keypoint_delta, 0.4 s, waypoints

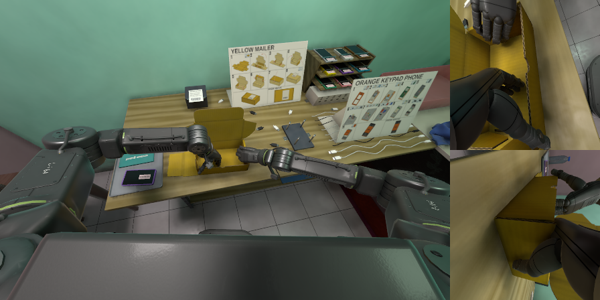R 86 585 354, -12 71 70, -99 -6 -11, 10, tips 14 28 105, 17 50 106, 4 50 105, -11 50 102, -23 52 92. L -66 572 279, -33 91 -25, -72 -42 -56, 81, tips 14 9 103, 18 -89 104, 4 -90 106, -10 -90 102, -24 -88 86. Base. Head 1 57. Camera 610, 0 84 54, 100 0 0

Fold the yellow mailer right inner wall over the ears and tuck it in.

R504507499484499499503499501t501510496i500500500m500500500r500500500l500500500 L500502500500500501500500500t497498500i500500500m500500500r500501500l500500500 E499500
